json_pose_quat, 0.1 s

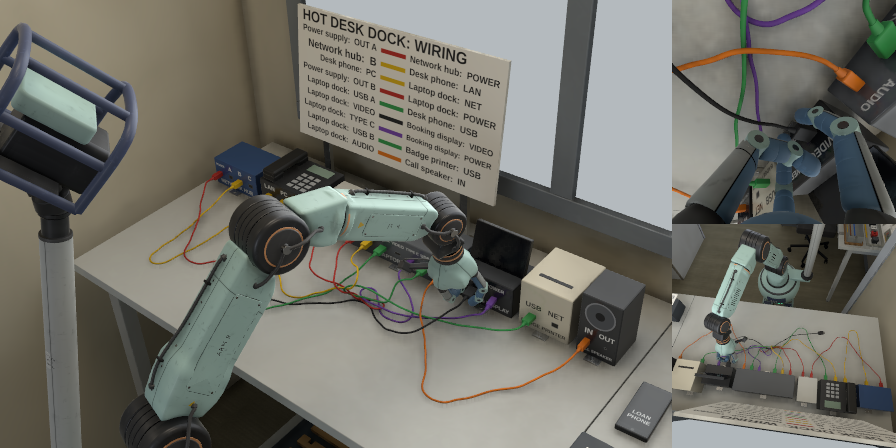R 604 -153 38, 28 0 -96, 96 0 28, 33, tips 0 28 102, 20 12 147, -20 11 147. Base. Camera -504 -883 1179, 59 56 -58, 65 -76 -7
{"arm": {"position": [0.604, -0.153, 0.038], "rotation": [0.100, 0.699, 0.700, 0.101], "gripper": 0.033, "thumb": [0.000, 0.028, 0.102], "index": [0.020, 0.012, 0.147], "middle": [-0.020, 0.011, 0.147]}, "base": [0.000, 0.000, 0.000]}

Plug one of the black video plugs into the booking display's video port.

{"arm": {"rotation": [0.099, 0.699, 0.701, 0.101], "gripper": 0.021, "index": [0.010, 0.006, 0.147], "middle": [-0.010, 0.006, 0.147]}}
